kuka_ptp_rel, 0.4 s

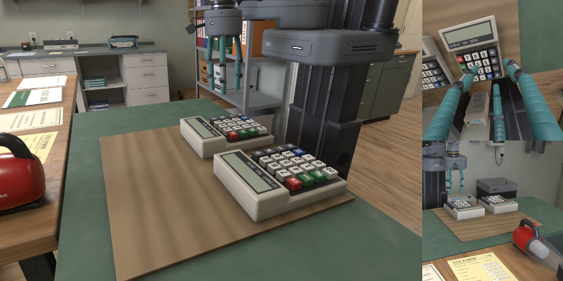R joints 54 -90 19 146 7 16 170, 327 12 149, -2 4 -100, 51 -86 -5, 70. Torso joints 884. Camera 663 676 328, -37 -83 -43, -91 41 0

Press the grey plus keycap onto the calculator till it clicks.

PTP_REL {A1 -10.38, A2 16.09, A3 -7.20, A4 -4.52, A5 -9.45, A6 13.76, A7 -2.90}
